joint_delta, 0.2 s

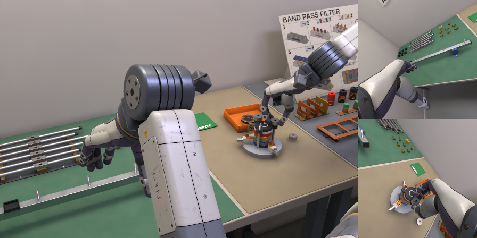R joints 113 41 -113 128 -119 69 -91, 484 -107 96, 0 1 -100, 100 9 0, 16, tips 14 30 124, 25 62 125, 6 62 125, -10 43 56, -22 42 51. L joints 23 79 16 115 81 -97 22, 438 445 241, 0 0 -100, -100 0 0, 96, tips 15 12 123, 21 -106 124, 4 -106 125, -13 -107 122, -28 -104 102. Torso joints 629. Base. Camera -7 771 665, 61 -62 -50, -72 -70 -1

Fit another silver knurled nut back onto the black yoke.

R489397520457562689774485t501512496i498494498m500494498r500499500l501500501 L501501498499501502500500 B500500500
